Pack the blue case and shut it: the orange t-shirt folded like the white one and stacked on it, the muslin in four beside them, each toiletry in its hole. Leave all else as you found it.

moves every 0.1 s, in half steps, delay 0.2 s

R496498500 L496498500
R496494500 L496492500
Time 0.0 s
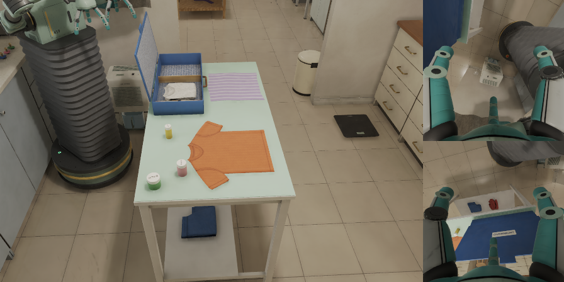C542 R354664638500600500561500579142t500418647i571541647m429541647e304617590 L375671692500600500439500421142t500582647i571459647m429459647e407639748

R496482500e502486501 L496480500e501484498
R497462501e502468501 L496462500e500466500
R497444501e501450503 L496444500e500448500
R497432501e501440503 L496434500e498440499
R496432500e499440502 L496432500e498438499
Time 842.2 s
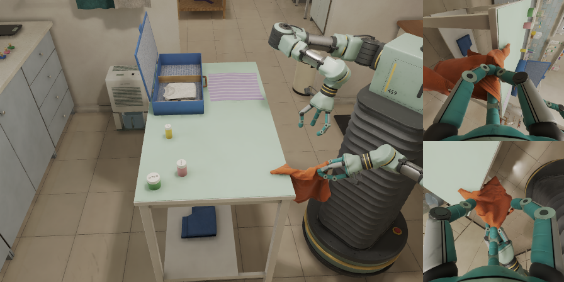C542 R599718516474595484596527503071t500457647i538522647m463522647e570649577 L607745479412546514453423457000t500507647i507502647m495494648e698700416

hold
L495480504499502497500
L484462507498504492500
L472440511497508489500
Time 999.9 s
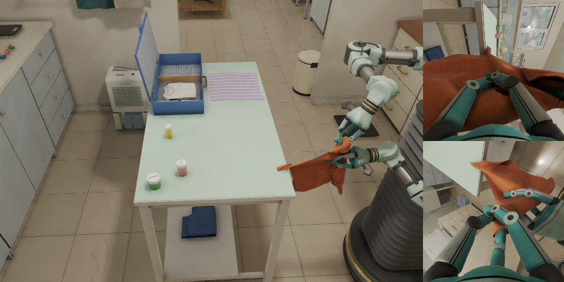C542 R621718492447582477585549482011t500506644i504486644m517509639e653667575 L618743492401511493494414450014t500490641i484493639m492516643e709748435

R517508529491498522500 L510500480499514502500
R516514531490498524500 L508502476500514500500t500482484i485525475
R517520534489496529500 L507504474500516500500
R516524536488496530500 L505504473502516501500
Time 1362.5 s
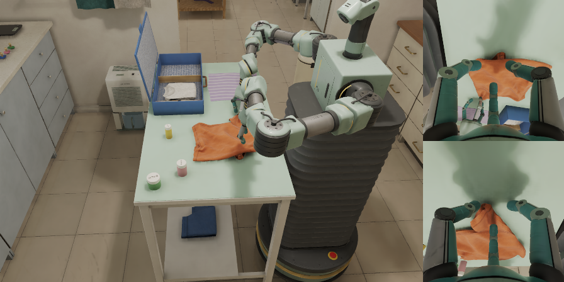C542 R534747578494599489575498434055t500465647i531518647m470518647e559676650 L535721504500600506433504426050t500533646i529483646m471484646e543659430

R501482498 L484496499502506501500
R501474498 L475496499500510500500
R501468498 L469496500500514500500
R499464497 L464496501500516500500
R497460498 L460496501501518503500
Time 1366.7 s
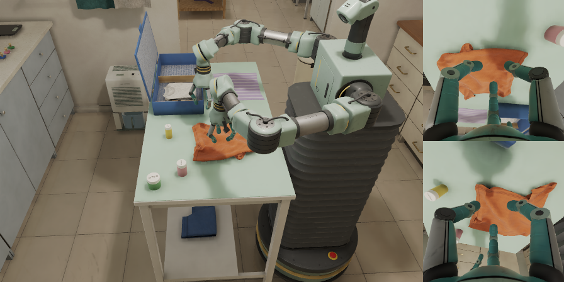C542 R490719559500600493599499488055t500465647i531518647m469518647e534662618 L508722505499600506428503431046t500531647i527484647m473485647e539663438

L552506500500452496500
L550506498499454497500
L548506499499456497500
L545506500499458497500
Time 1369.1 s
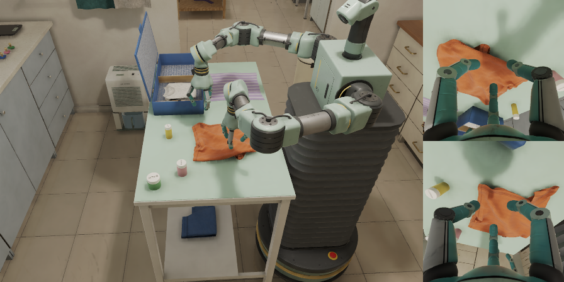C542 R487719558500600493600499493056t500464647i531518647m469518647e533663616 L519726505500600505468505405056t500535647i531482647m469482647e540659435

R490506494502490501500 L448502500501538503500
R490508494502490501500 L447504502501540503500
R490510494502490501500 L446504499500540504500
R490512494500488500500 L448506500500542504500
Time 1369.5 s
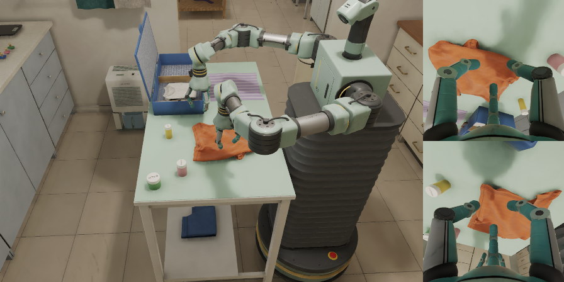C542 R485721557501600493600499499056t500464647i531518647m469518647e533664614 L510727505500600505450505414056t500535647i531482647m469482647e539663437

R490514494499488502500 L448506500500544504500
R492516495499488502500 L450508502499546502500
R493516493501488503500 L448508500500546504500
R493518493502488501500 L452510501500548504500
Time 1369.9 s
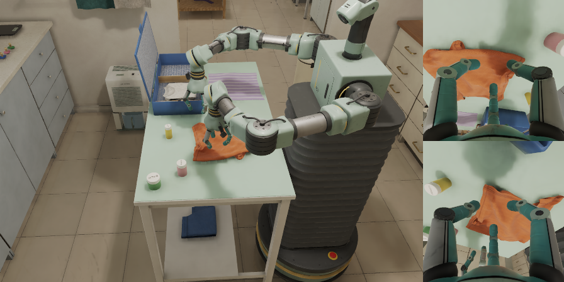C542 R483723556501600493600500505056t500464647i531518647m469518647e532666611 L501728505500600505431504428056t500535647i531482647m469482647e538667441

R492518495502488501500 L453510499500548504500
R492518495500486500500 L458510500500550504500
R493520496499486502500 L460512501501550503500
R494522494501486503500 L464512501501550503500
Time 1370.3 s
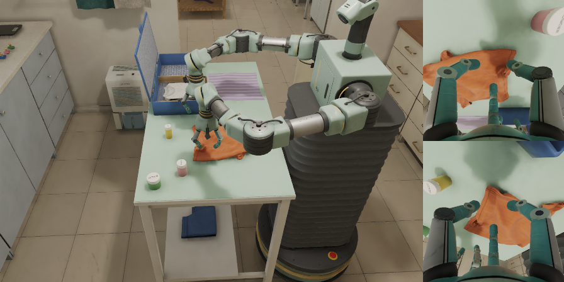C542 R481727555501600494599500512056t500464647i531518647m469518647e531669609 L493730505500600505414503449056t500535647i531482647m469482647e536671446

R496522495501488503500 L468514502501550503500
R496522495502488501500 L474514500500550504500
R497522498500488500500 L478516501500548504500
R498524496500488500500 L481516500500548504500
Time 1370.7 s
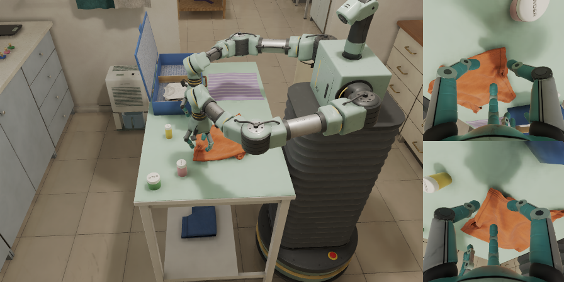C542 R480731554500600494598501520056t500464647i531518647m469518647e531672607 L486733505500600505403502476056t500535647i531482647m469482647e535675450

R499522497499488502500 L486516500500548504500
R501524498501488503500 L491516499500548504500
R501522498501488503500 L496514500500544504500
R501522498 L498516499499532502500
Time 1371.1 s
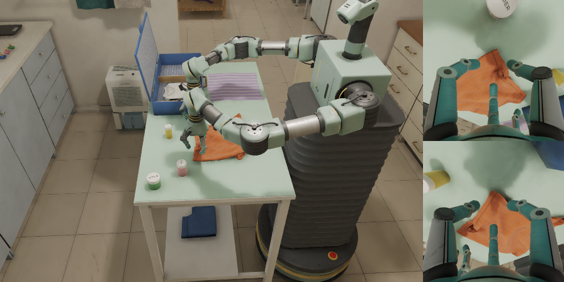C542 R479735554501600494596501526056t500464647i531518647m469518647e531675606 L483736506500600505400500503056t500535647i531482647m469482647e535679454

R503522499 L500518500
R503524499500498500500 L503520499
R503526499 L503522499
R503526499 L504524500
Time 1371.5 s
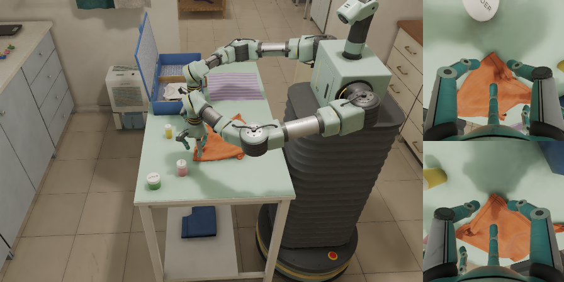C542 R479739554500600495595502530056t500464647i531518647m469518647e531678605 L482739506500600505402499520056t500535647i531482647m469482647e535682455

R503526499 L503526499
R503526499 L503526499
R503524499 L503526499
R503522499 L503526499
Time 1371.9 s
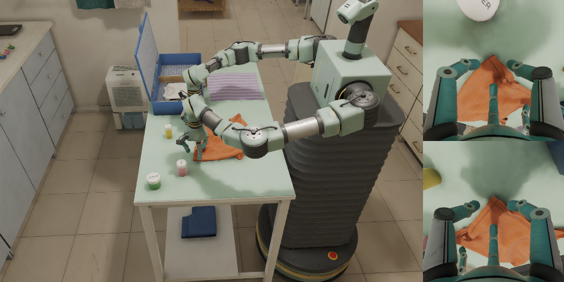C542 R479744554500600494595501531056t500464647i531518647m469518647e531681605 L482744506500600505402499520056t500535647i531482647m469482647e536685456

R503520499 L503524499
R503520499 L503520499
R503516499 L503518499
R503510499
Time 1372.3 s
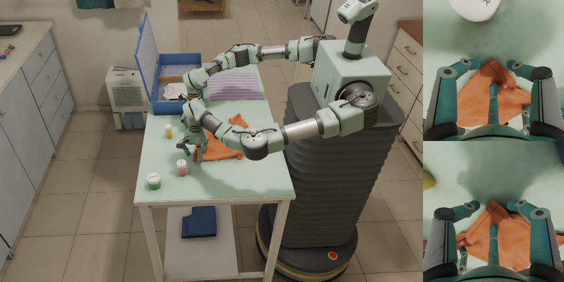C542 R479748554500600494595501531056t500464647i531518647m469518647e532684604 L482748506500600505402499520056t500535647i531482647m469482647e536687457

Rm499500500
hold
R504498500
hold
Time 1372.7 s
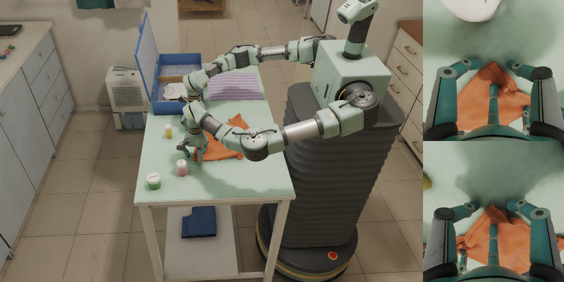C542 R479750554500600494595502531056t500464647i531518647m469518647e532686604 L482750506500600505402499520056t500535647i531482647m469482647e537689457

hold
R503498499t500506500i495497500m504498500 Lt500494500i495502500m505503500
L504498498
Rt500506500i495497500m504498500 Lt500494500i495503500m505503500
R503498499t500506500i495497500m504498500 Lt500494500i495503500m505503500
Rt500506500i495497500m504498500 Lt500494500i495503500m505503500
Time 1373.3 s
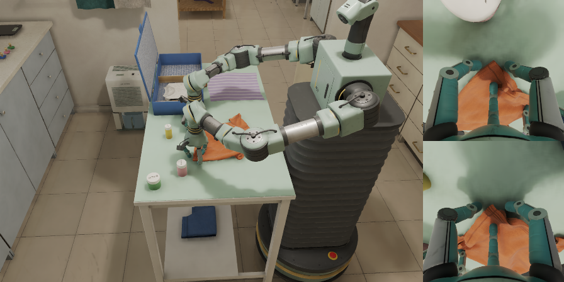C542 R479750554500600494595502531047t500469647i527516647m472516647e532686604 L482750506500600505402499520047t500530647i528484647m473484647e537689457

Rt500506500i495497500m504498500 Lt500494500i495503500m505503500
Rt500506500i495497500m504498500 Lt500494500i495503500m505503500
Rt500506500i495497500m504497500 Lt500494500i495503500m505503500
Rt500506500i495497500m505497500 Lt500494500i495503500m505503500
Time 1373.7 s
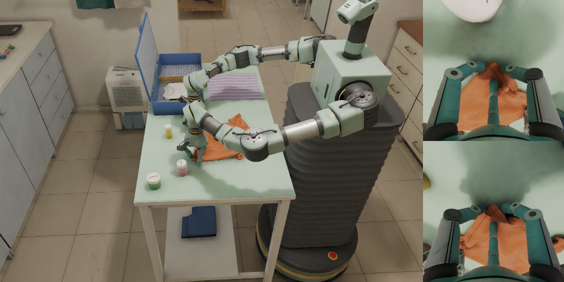C542 R479750554500600494595502531035t500476647i522513647m475514647e532686604 L482751506500600505402499520033t500523647i522487647m478488647e537689457

Rt500506500i495497500m505497500 Lt500494500i495503500m505503500
Rt500506500i495497500m505497500 Lt500494500i495503500m505503500
Rt500506500i495497500m505497500 Lt500494499i495503499m505503499
Rt500506500i495497500m505497500 Lt500494499i494503499m506503499
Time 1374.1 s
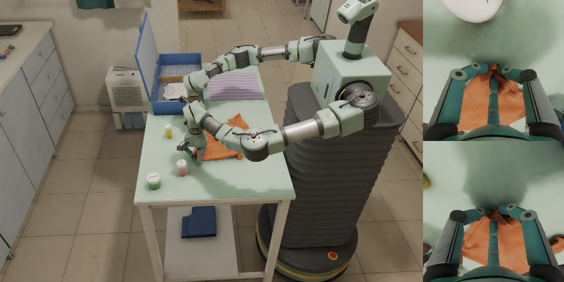C542 R479750554500600494595501531022t500484647i516509647m480511647e532686604 L482751505500600505402499520019t500515647i516491647m484491647e537689457

Rt500506500i495497500m505497500 Lt500494500i495503500m505503500
Rt500506499i495497499m506497499 Li496502500m504502500
Rt500506499i494497499m506497499 Lt500495500i495503500m505503500
Rt500506499i494496499m506497499 Lt500493499i494503499m506503499
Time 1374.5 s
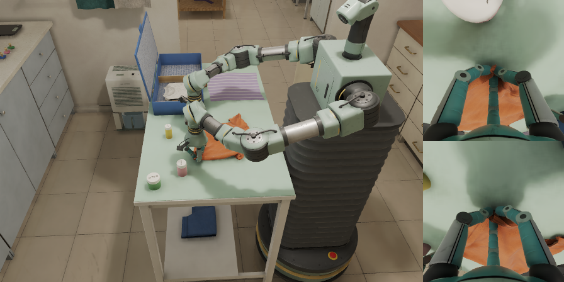C542 R479750554500600494595502531010t500491647i511506647m485508647e532686604 L482751505500600505402499520007t500509647i511494647m489494647e537689457

Rt500507499m506497499 Lt500493499i494504499m506504499
Rt500502499i498498499m507496499 Lt500496498i497502498m503502498
Rt500506497i493495496m506497497 Lt500492496i491506495m509506495
Rt500510495i488492494m510494495 Lt500488493i487508492m513508492
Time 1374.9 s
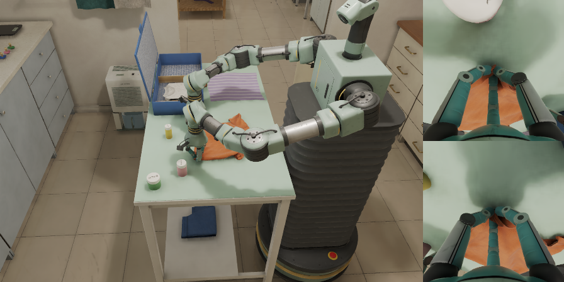C542 R479750554500600494595502531006t500492649i510507649m488507649e532686604 L482750505500600505402499520004t500507649i510494648m490494648e537689457

Rt500513494i485491492m513493492 Lt500487494i486509492m514509492
Lm514509492
hold
R503500499
L503500499
hold
R502500501
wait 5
R504492500 L504492500
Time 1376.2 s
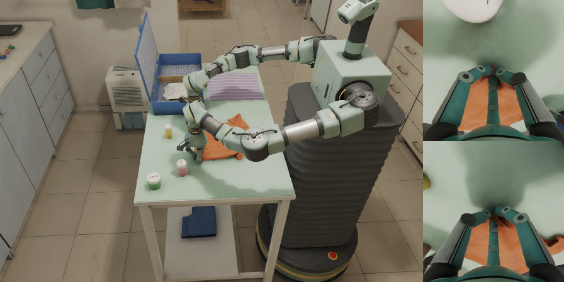C542 R479751554500600494595502531004t500494648i509507649m489507647e532686604 L482750505500600505402499520003t500507649i509494648m491494648e537689457

R506486501 L506486499
R508476503 L508476498
R510468504 L511468497
R512460503 L513460499
R512456503 L514458497
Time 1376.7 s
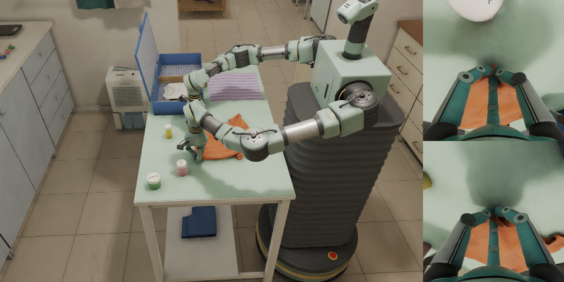C542 R479749554500600494595501531004t500494648i509507649m489507647e532685605 L483749505500600505402499520003t500506649i509494648m491494648e537689456

R512456503 L512458496
R512460503 L511460497
R510466504 L509466496
R508472503 L508470498
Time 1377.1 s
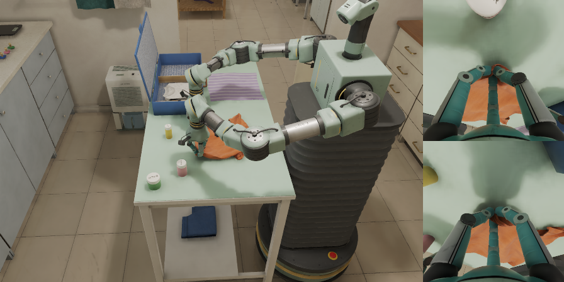C542 R481742555500600494595502531004t500494648i509507649m489507647e532682607 L484742505500600505402499520003t500506649i509494648m491494648e536685454

R506482501
hold
R503494499
hold
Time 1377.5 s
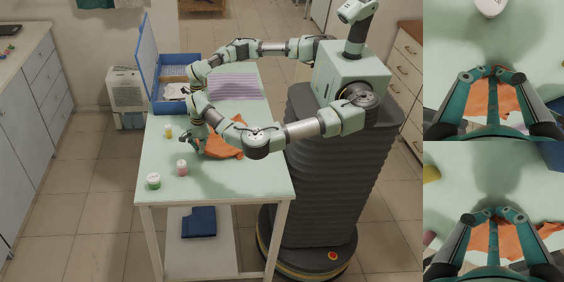C542 R482739555500600494595502531004t500494648i509507649m489507647e532679609 L485738505500600505402499520003t500506649i509494648m491494648e536682452

hold
R510486499 L510486499502500501500
R519476500498500499500 L517476499
R527466503497500501500 L525466497504500500500
R532458501496500500500 L533460497
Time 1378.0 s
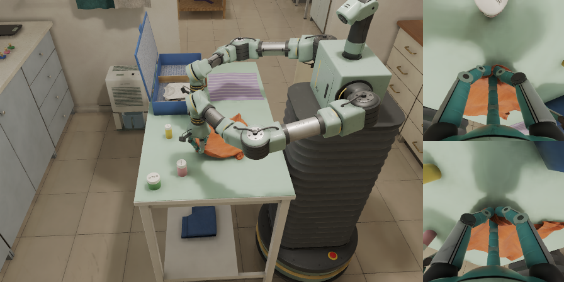C542 R482738555500600494595502531004t500494648i509507649m489507647e532679609 L486738505500600505402499520003t500506649i509494648m491494648e536682452

R537454502496500500500e506470525 L537454497506500499500
R539448501494500499500 L539448498506500499500
R544442501494500499500 L542442498507500500500
R548438502494500499500 L546438498507500500500
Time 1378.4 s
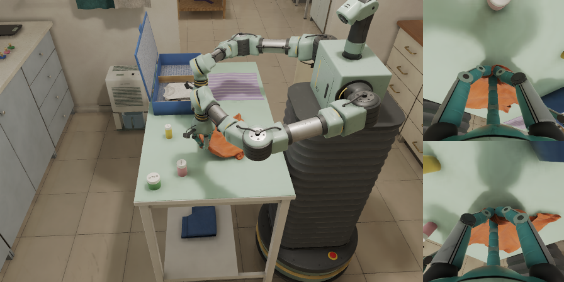C542 R487732555500600492595502531004t500494648i509507649m489507647e533675613 L490732504500600507402498520003t500506649i509494648m491494648e537679448

R553432502493500500500 L552432497507500500500
R556428502493500500500 L556428497507500500500
R560422502491500499500 L560424498509502501500
R563420501492500497500 L562420499509502501500
